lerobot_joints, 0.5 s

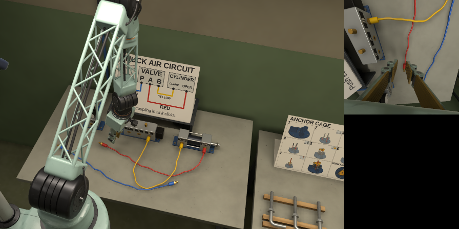R joints 6 50 138 -51 -18 -28, 561 25 103, 8 23 -97, -95 30 0, 30. Torso joints 347. Base. Camera -427 -402 1563, 63 9 -77, 21 -98 5
{"j1.pos": 6.0, "j2.pos": 50.5, "j3.pos": 137.6, "j4.pos": -51.3, "j5.pos": -17.5, "j6.pos": -28.0, "grip.pos": 17, "t1.pos": 347.0, "forward.pos": 0.0, "left.pos": 0.0, "turn_left.pos": 0.0}

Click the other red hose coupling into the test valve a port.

{"j1.pos": 1.2, "j2.pos": 52.6, "j3.pos": 136.7, "j4.pos": -50.8, "j5.pos": -18.3, "j6.pos": -30.7, "grip.pos": 17, "t1.pos": 347.1, "forward.pos": 0.0, "left.pos": 0.1, "turn_left.pos": 0.0}
